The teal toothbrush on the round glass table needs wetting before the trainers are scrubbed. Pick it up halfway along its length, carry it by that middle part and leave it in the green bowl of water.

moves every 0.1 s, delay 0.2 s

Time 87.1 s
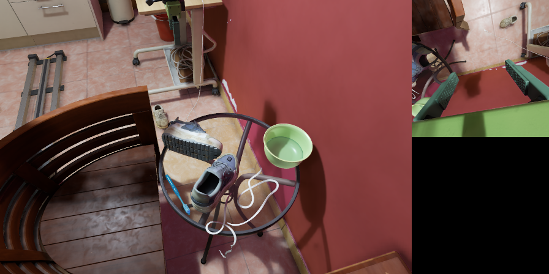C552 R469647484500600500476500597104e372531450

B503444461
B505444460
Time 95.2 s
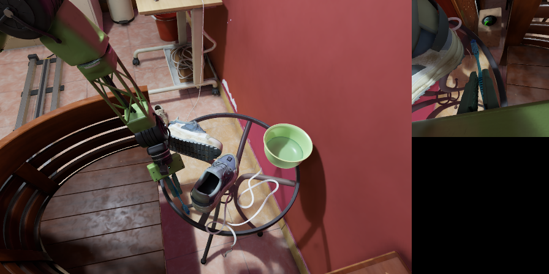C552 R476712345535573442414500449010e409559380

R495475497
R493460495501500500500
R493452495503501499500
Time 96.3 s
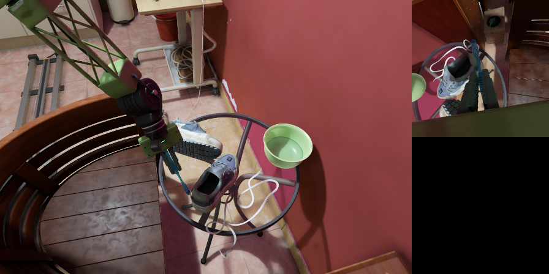C552 R482668347538581456413516453010e385526373

R551485524510501496500
R552490525510501496500
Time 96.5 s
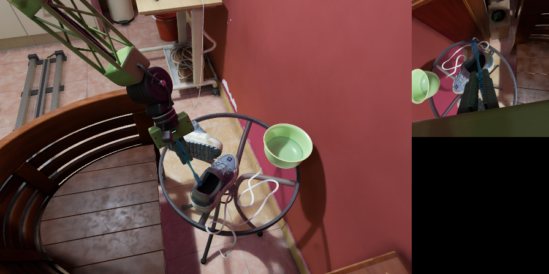C552 R492662352540583462413521456010e386528374

R552496525510501496500
R552500525510502496500
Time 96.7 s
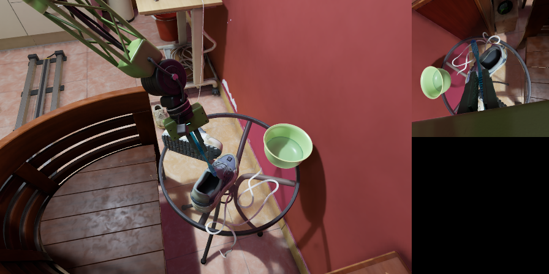C552 R500659356541585466413525458010e388529375

R553503525510502496500
R553506526510501496500
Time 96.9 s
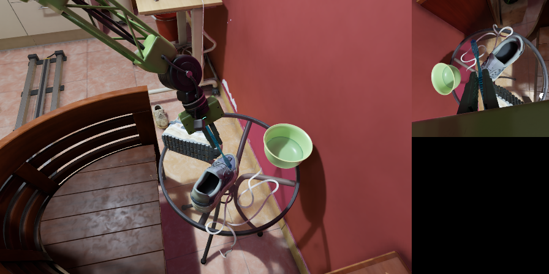C552 R514658363543586473413531461010e394537376

R552508525510501496500
R552511525510502496500
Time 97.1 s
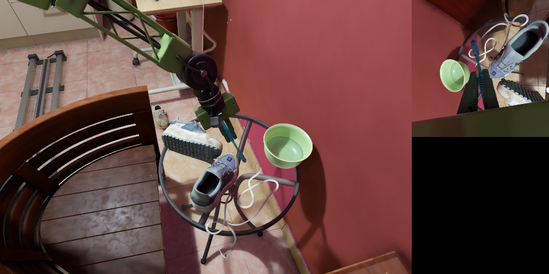C552 R525659369545587479414536465010e400545377

R552514525510502496500
R552516525510501495500
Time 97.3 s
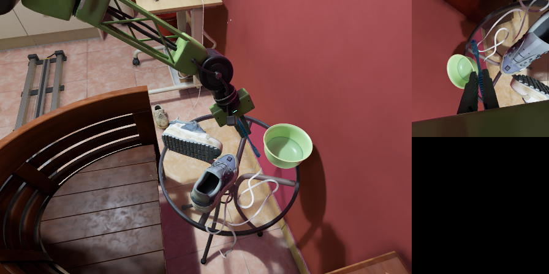C552 R536660374547587485414541469010e406553379

R550518525510501495500
R548520523510502496500
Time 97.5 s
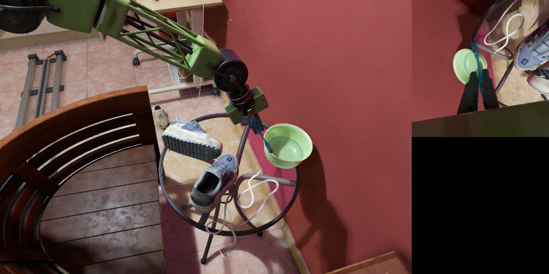C552 R544662379548587489414544472010e409559379

R543521520509502497500
R536520516507501497500
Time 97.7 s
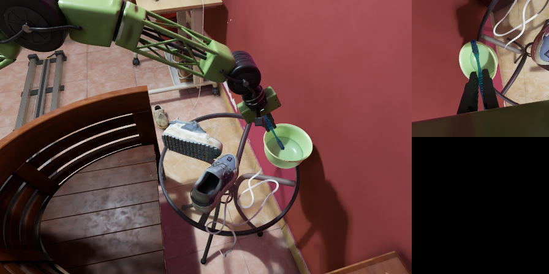C552 R555665384551586495416548476010e415570380

R526517512505500497500
R517513507504501498500
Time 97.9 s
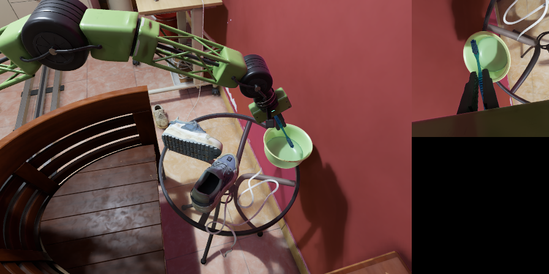C552 R566670390552585501416552481010e422589382

R508507503
hold
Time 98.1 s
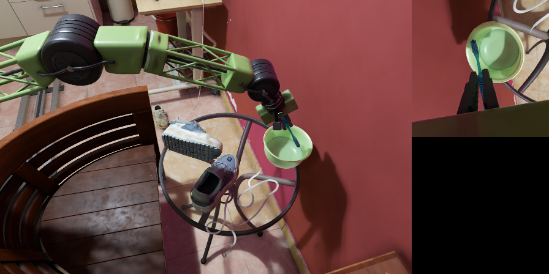C552 R571673392554584504417554483010e425596382

hold
hold
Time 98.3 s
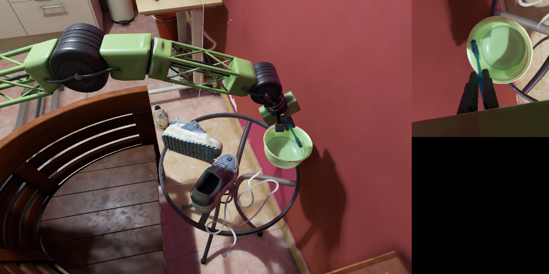C552 R572674393554584505417554484010e425597382

hold
hold
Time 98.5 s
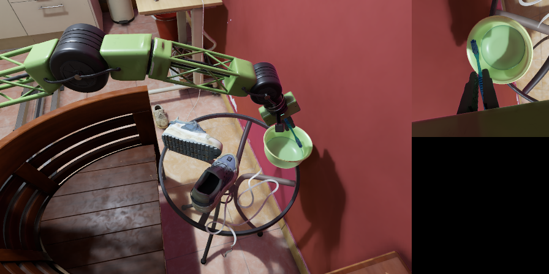C552 R572674393554584505417554484010e425597382

R500501499
hold
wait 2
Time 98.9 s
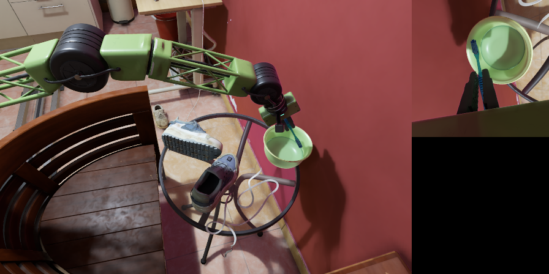C552 R572675393554584505417554484010e425597382

R500510499
R500521499
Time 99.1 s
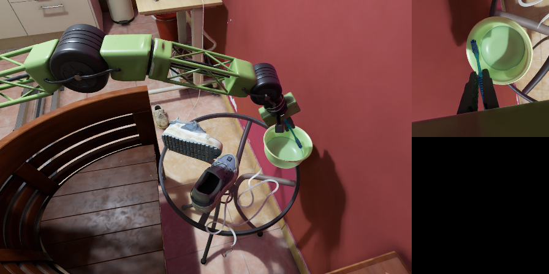C552 R572675393554584505417554484010e425597382

R500532499
R500534499
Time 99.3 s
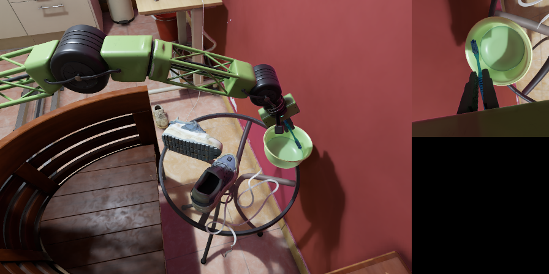C552 R572677392554584505417554484010e425597382

R500535499
R500532500
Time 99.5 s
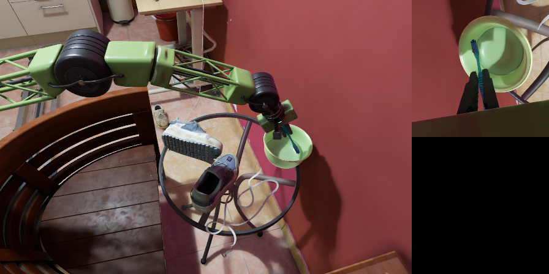C552 R572686392554584505417554484010e427602382

R500524500
R500519500
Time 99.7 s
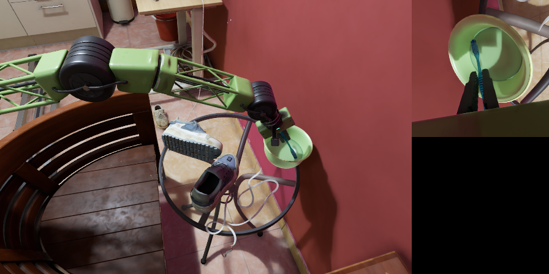C552 R572692392554584505417554484010e427604382

R499513500
R499509500
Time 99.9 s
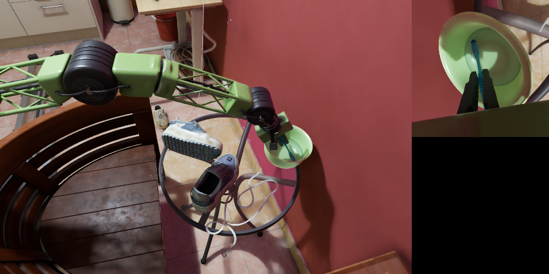C552 R572697392554584505417554484010e428609382

R500505500
hold
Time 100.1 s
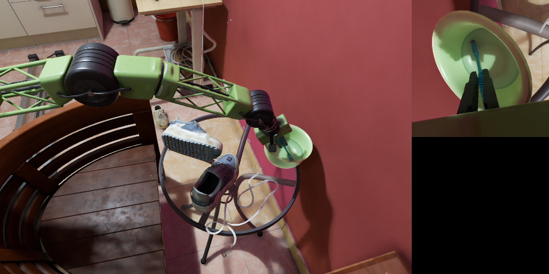C552 R572699392554584505417554484010e428609382

hold
hold
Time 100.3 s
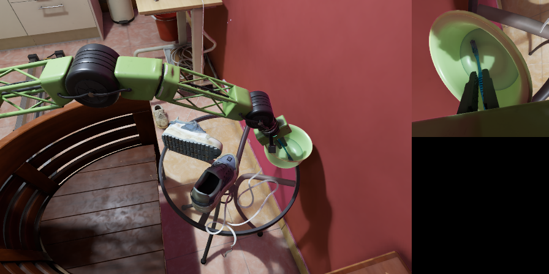C552 R572700392554584505417554485010e428610382

R500501500500500500517
hold
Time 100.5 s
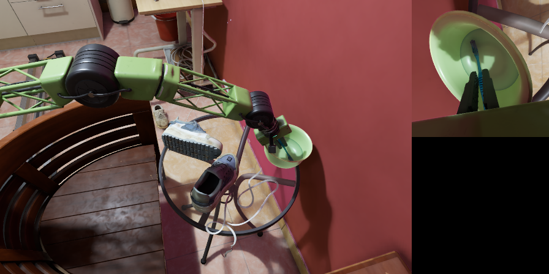C552 R572700392554584505417554484010e428610382

hold
hold
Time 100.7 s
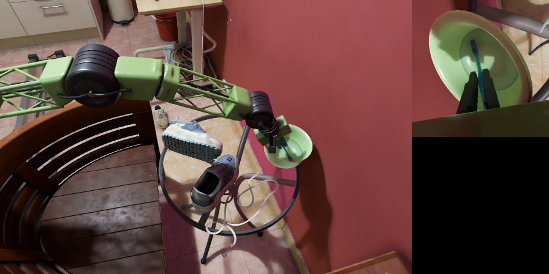C552 R572700392554584505417554485016e428610382

R498494500
R493485499
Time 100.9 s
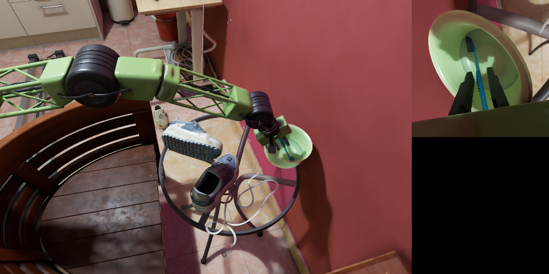C552 R572700392554584505417554484027e428610382

R489471499
R486461499
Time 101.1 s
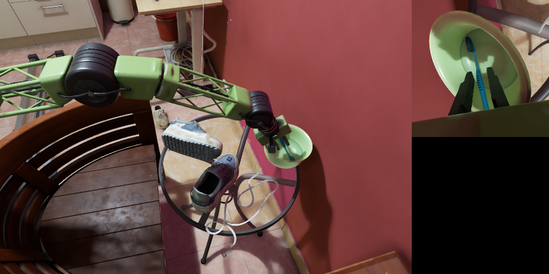C552 R571699392554584505417554484027e428609382

R486456499500500500540
R486452499500500500540
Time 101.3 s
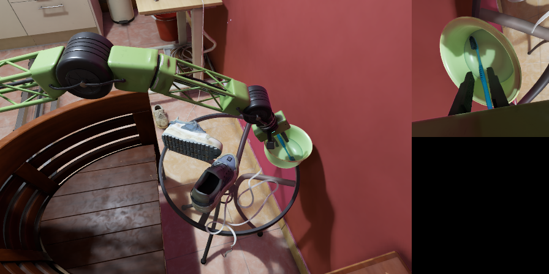C552 R569692392554584505417554484027e426602381

R489455499500500501540
R491460500500500501532
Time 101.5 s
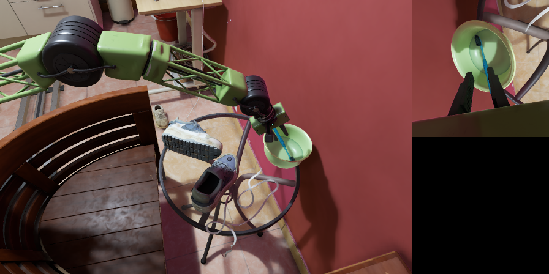C552 R565679391555584505418555484038e422587381

R494471500
R496477500
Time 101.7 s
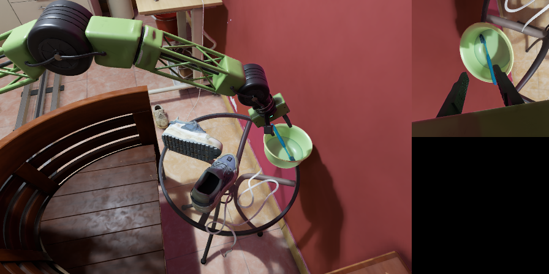C552 R563672391554584505417554484058e420583381

R498487499
hold
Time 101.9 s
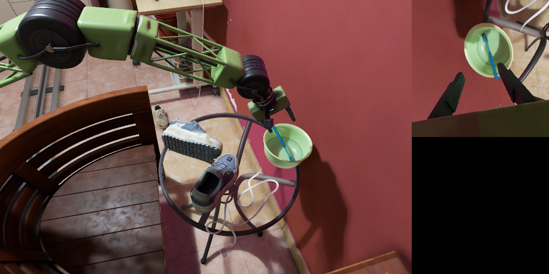C552 R562666391554584505417554485070e418578381

R500499500
hold
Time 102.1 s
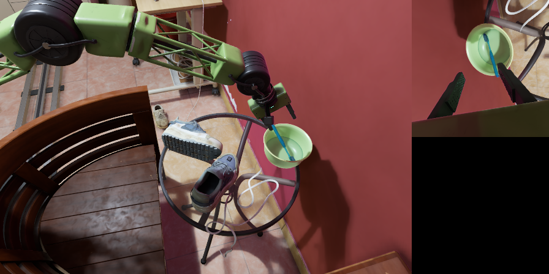C552 R562664391554584505417554485070e418576381

hold
hold
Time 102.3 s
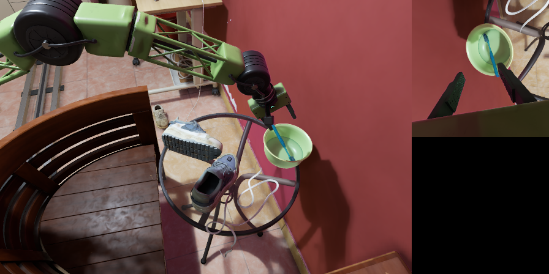C552 R562664391554584505417554484070e418576381

hold
hold
